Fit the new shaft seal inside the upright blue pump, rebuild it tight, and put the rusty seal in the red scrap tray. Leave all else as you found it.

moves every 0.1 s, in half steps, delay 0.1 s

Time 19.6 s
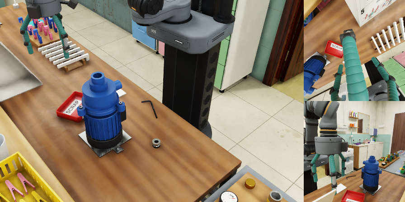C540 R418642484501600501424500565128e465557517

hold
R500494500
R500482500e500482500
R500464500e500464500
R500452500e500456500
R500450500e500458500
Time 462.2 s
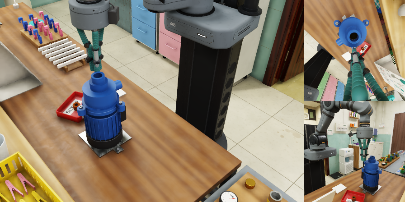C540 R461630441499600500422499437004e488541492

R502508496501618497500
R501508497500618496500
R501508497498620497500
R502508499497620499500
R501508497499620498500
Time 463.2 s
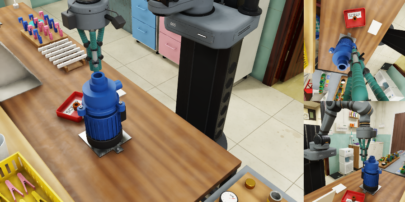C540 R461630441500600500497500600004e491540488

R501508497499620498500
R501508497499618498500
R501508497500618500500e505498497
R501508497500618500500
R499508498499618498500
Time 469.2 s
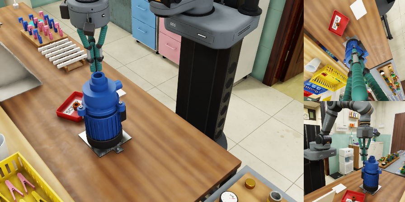C540 R461629440500600500545500589004e491539489

R501500502500390500500
R502500499501390502500
R502500499501390502500
R500500500500390500500
R498500501500390500500
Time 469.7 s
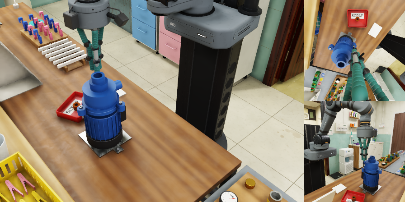C540 R461629440499600500444500583004e490540490

R499500503500392500500
R503500501501390502500
R502500499501390502500
R500500500501390502500
R498500501500390500500
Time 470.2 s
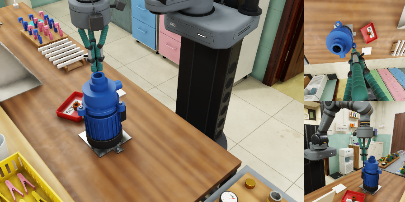C540 R461629440499600500400499493004e489541491

R499500503500390500500
R499500503501392502500
R500500500501390502500
R499502498501388502500
R497504499501398502500
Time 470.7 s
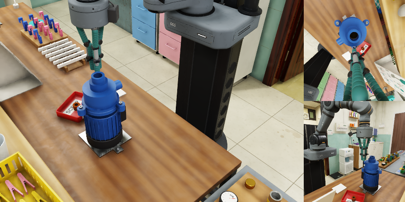C540 R461629441500600500457500410004e487542492

R500508500500436500500
R500510500500486500500
R500508500500544500500
R500506500500588500500
R500502500499606498500
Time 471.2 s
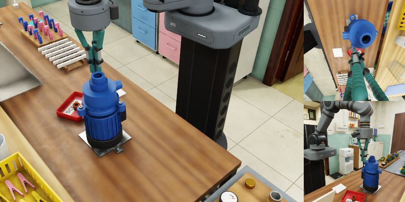C540 R461631441500600500470500404004e487542492

R500502500499612498500
R502502499499612498500
R502502499499608498500e499502498
R502502499499610498500
R502502499498612497500
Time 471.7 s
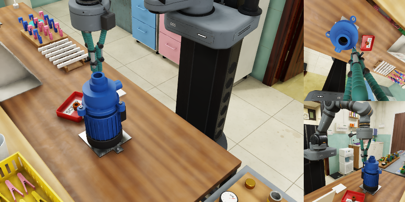C540 R461631441498600500403499477004e488541491

R502502499498612497500
R501502497499606498500
R501502497496582498500
R500500500498462501500
R500500500498434501500
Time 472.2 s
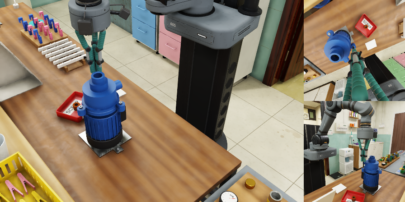C540 R461631441499600502415498552005e489541489

hold
hold
hold
R499490498499500498500
R496478498498496497500
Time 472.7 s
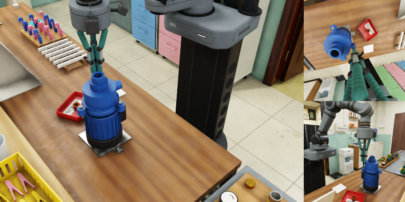C540 R461631441499600501405498531004e489541490

R487478494498480497500
R477484488500464500500
R466492483500452500500
R462498479500444500500
R464500475500440500500
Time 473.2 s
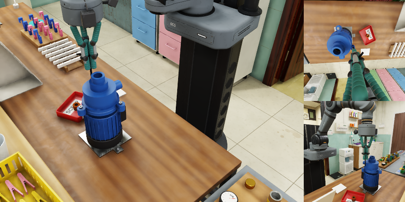C540 R455626438501600501400501501004e484545486

R468500470499438503500
R476500463499438503500
R484500458498438501500
R490500455498440501500
R497502455499438503500
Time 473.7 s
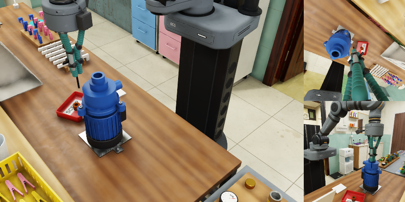C540 R449626428501600500416501446004e480553476

R508504458501438502500
R518504459500438500500
R521506462498434501500
R519506465498428501500
R513504478500422500500
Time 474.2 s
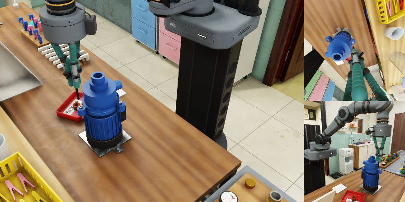C540 R452627417500600500463500407004e481560466

R506502490500420500500
R501502497500438500500
R500500500498460501500
R500500500498476501500
R500500500500486500500
